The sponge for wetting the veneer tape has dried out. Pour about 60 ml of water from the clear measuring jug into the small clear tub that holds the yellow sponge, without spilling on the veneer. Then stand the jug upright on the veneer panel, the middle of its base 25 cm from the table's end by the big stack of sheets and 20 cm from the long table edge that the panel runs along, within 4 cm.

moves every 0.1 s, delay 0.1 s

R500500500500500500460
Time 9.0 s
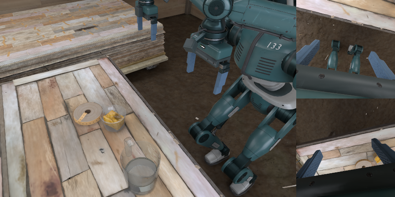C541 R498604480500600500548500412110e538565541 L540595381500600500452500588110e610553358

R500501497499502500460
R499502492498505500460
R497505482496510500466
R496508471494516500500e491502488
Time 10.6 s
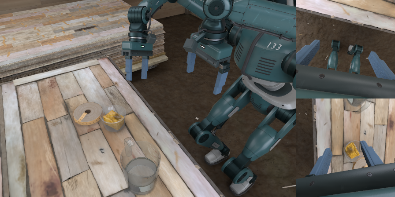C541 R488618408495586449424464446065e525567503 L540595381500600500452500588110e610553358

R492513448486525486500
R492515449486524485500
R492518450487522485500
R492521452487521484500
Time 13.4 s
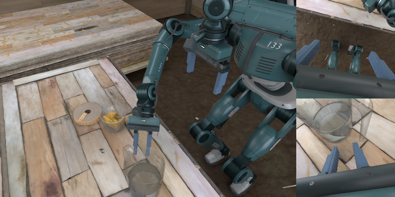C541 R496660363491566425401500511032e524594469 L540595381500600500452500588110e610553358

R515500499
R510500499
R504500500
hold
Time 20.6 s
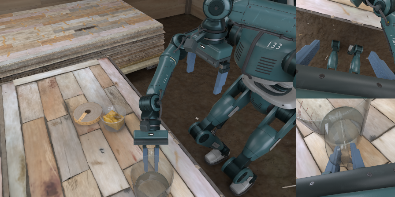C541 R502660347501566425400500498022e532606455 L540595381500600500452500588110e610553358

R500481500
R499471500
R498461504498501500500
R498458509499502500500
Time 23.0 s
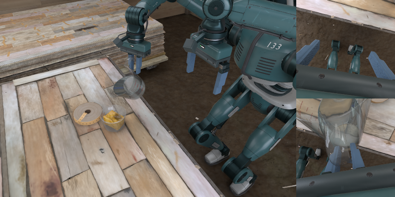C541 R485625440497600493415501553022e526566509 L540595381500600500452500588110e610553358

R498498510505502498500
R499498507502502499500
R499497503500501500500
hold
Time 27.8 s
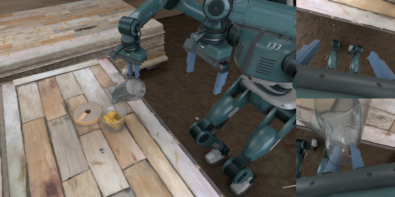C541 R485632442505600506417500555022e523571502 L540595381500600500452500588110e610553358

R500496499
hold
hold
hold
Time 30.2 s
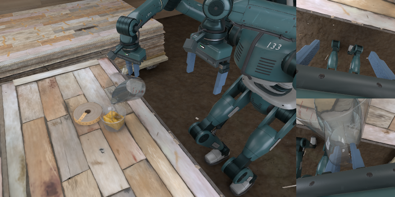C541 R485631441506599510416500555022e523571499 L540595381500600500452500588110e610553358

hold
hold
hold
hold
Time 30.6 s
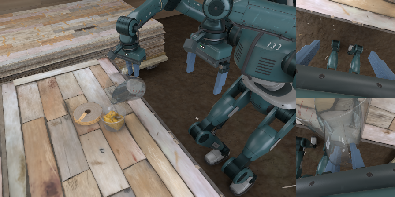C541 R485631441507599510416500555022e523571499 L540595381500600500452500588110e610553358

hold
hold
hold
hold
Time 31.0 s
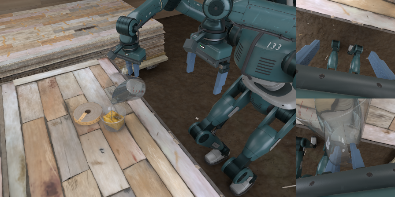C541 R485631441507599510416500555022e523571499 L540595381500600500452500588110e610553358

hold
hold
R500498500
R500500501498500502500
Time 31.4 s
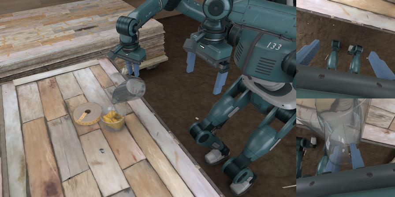C541 R485631441506599510416500555022e523571499 L540595381500600500452500588110e610553358

R501503502496500503500
R502506503494500504500
R502508503493500504500
R502507502494500503500
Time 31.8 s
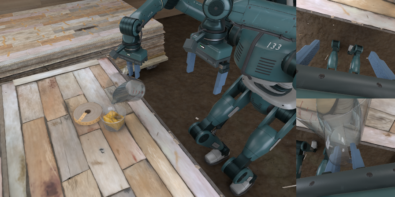C541 R485634443501600502416500555022e523572506 L540595381500600500452500588110e610553358

R502504501495500502500
R502501500e502496505
R501499500499500501500e502496501
hold
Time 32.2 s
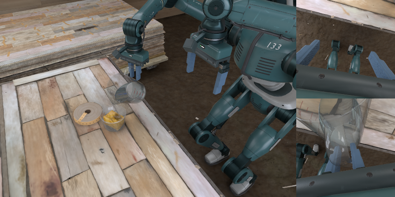C541 R486636443500600498417501555022e523571509 L540595381500600500452500588110e610553358

hold
hold
hold
hold
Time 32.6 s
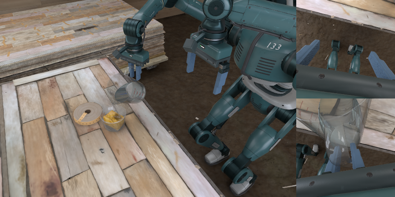C541 R486636443499600498417500555022e523571509 L540595381500600500452500588110e610553358

hold
R500497500499500501500
hold
hold
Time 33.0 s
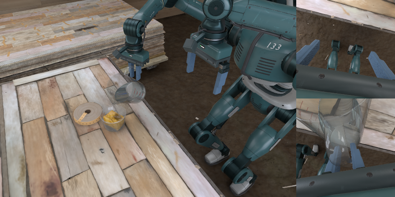C541 R486636443499600498417500555022e523571509 L540595381500600500452500588110e610553358

hold
hold
hold
hold
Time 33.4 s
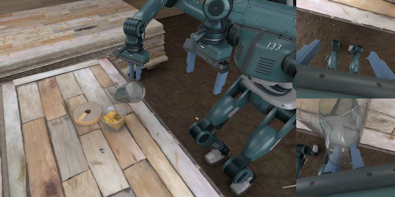C541 R486636443499600498417500555022e523571509 L540595381500600500452500588110e610553358

hold
hold
hold
hold
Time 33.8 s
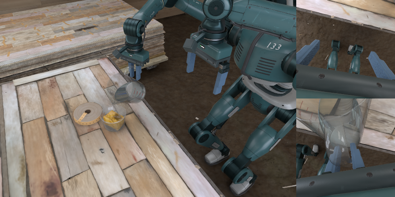C541 R486636443499600498417500555022e523571509 L540595381500600500452500588110e610553358

hold
hold
hold
hold
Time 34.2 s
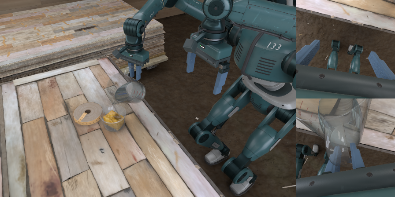C541 R486636443499600498417500555022e523571509 L540595381500600500452500588110e610553358

hold
hold
hold
hold
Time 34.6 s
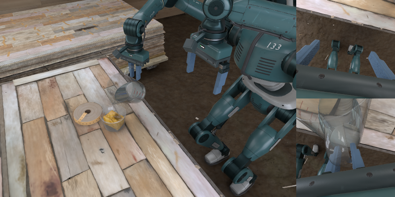C541 R486636443499600498417500555022e523571509 L540595381500600500452500588110e610553358

hold
hold
hold
hold
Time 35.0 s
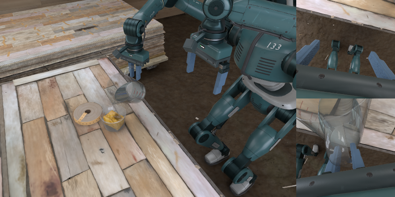C541 R486636443499600498417500555022e523571509 L540595381500600500452500588110e610553358

hold
hold
hold
hold
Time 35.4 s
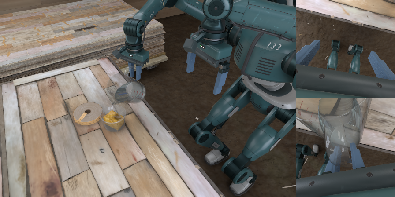C541 R486636443499600498417500555022e523571509 L540595381500600500452500588110e610553358

hold
hold
hold
hold
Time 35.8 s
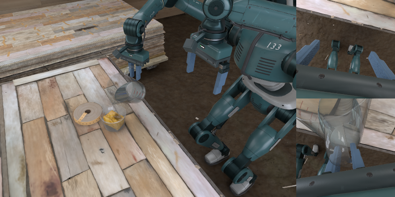C541 R486636443499600498417500555022e523571509 L540595381500600500452500588110e610553358

hold
hold
hold
hold
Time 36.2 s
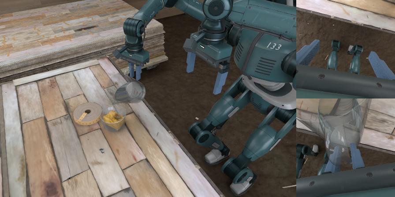C541 R486636443499600498417500555022e523571509 L540595381500600500452500588110e610553358

hold
hold
hold
hold
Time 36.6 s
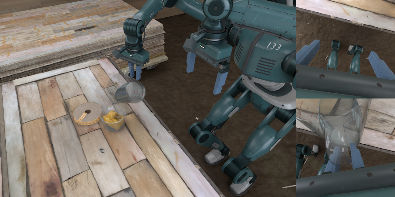C541 R486636443499600498417500555022e523571509 L540595381500600500452500588110e610553358

hold
hold
hold
hold
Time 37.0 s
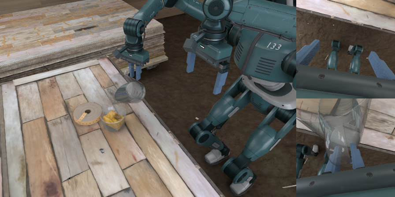C541 R486636443499600498417500555022e523571509 L540595381500600500452500588110e610553358

hold
hold
hold
hold
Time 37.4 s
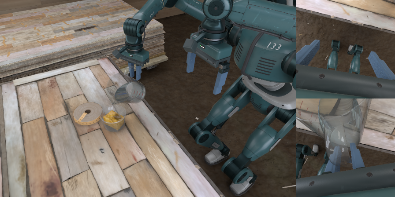C541 R486636443499600498417500555022e523571509 L540595381500600500452500588110e610553358

hold
hold
hold
hold
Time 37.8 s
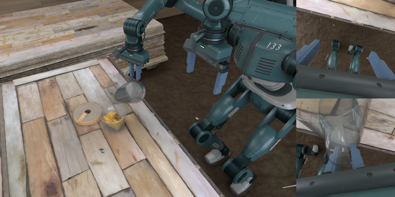C541 R486636443499600498417500555022e523571509 L540595381500600500452500588110e610553358

hold
hold
hold
hold
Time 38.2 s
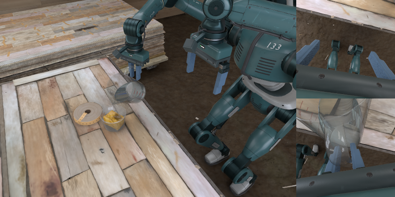C541 R486636443499600498417500555022e523571509 L540595381500600500452500588110e610553358

hold
hold
hold
hold
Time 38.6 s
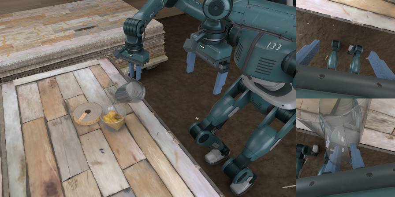C541 R486636443499600498417500555022e523571509 L540595381500600500452500588110e610553358

hold
hold
hold
hold
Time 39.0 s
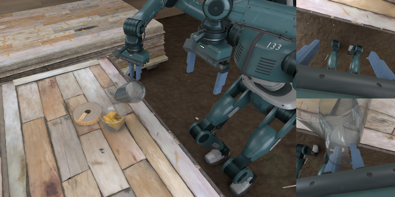C541 R486636443499600498417500555022e523571509 L540595381500600500452500588110e610553358

hold
hold
hold
hold
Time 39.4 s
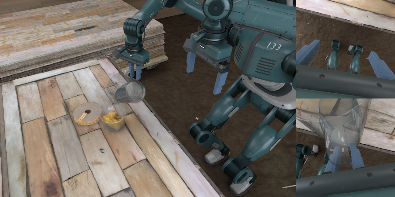C541 R486636443499600498417500555022e523571509 L540595381500600500452500588110e610553358

hold
hold
R500497500498500501500
R499496502496500503500
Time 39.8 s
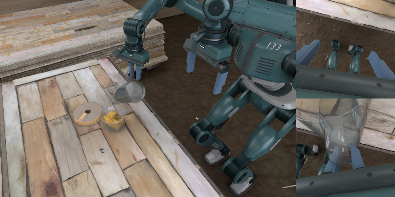C541 R486636443499600497416500555022e523571510 L540595381500600500452500588110e610553358

R498493504493500505500
R497491505491500506500
R494489507488500508500
R491490510486499509500
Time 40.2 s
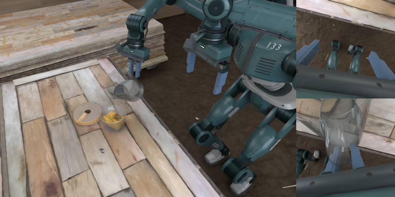C541 R484633445489598484417500555022e525571520 L540595381500600500452500588110e610553358

R486491512484499510500
R481495513484500510500
R472500516484500510500
R463505519484500510500
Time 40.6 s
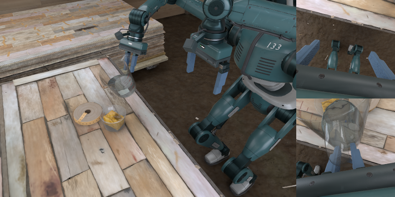C541 R475631451475589462416500554022e528578536 L540595381500600500452500588110e610553358

R456510520485500510500
R454513521486500509500
R455514526488500508500e500521510
R457514531490500508500
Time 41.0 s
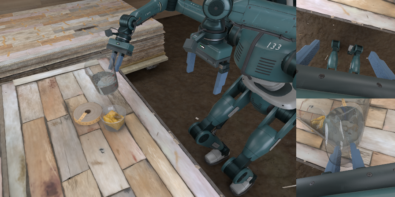C541 R457637460466577446416501554022e529587542 L540595381500600500452500588110e610553358

R462514535492500507500
R466514539493500505500
R470513542495500503500
R474514543497501503500
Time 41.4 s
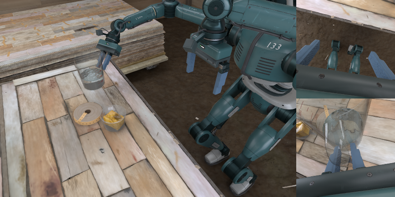C541 R441644476462568437415501553022e528597545 L540595381500600500452500588110e610553358

R478518538498501503500
R483522530498500502500
R491522516
R497519506
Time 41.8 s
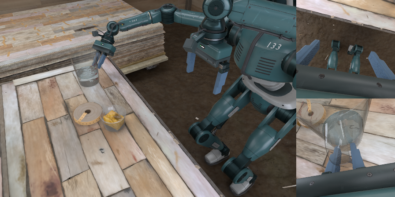C541 R432654491460566436415500553022e527604543 L539595381500600500452500588110e610553358

R500512500
R501507499
R501503499
R501502500
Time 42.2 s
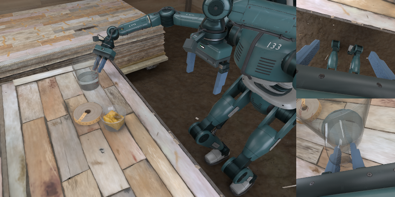C541 R432659491460566436415500553022e526608542 L540595381500600500452500588110e610553358

hold
hold
hold
hold
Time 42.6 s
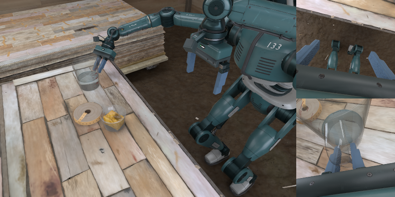C541 R432660491459565436415500553022e526608542 L540595381500600500452500588110e610553358

hold
R500499500499500500500
hold
hold
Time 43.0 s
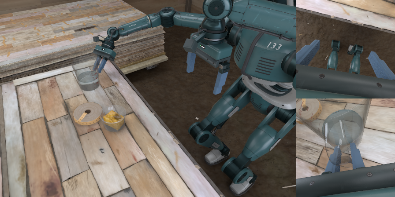C541 R432660491459565435415500553022e526608542 L540595381500600500452500588110e610553358

hold
hold
R500500500500500500524
hold
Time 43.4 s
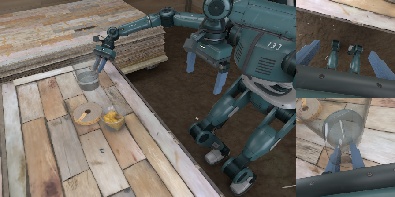C541 R432660491459565436415500553028e526608542 L540595381500600500452500588110e610553358

hold
hold
hold
hold
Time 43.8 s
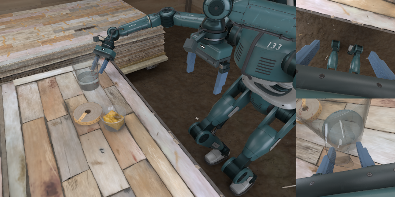C541 R432660491459565435415500553046e526608542 L540595381500600500452500588110e610553358

R501499502500500500540
R503496505500500500540
R507490509500500500540
R511483515501500500540
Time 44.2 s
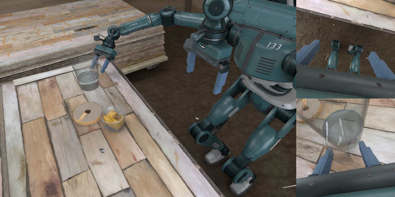C541 R433658493459565435415500553062e527608543 L540595381500600500452500588110e610553358

R512474520501500500540
R512467520500500499535
R511464516
R509465513
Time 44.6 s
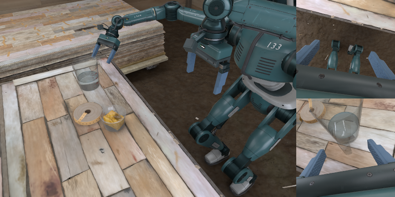C541 R438644502459565436416500554103e534602553 L540595381500600500452500588110e610553358

R506472509
R504482506
R502491503
R500497501
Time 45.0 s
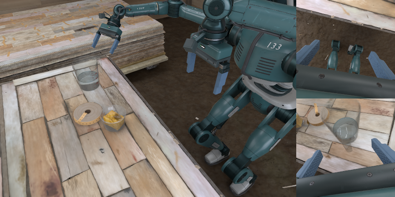C541 R440635505460565436416500554110e536601555 L540595381500600500452500588110e610553358

hold
hold
hold
hold
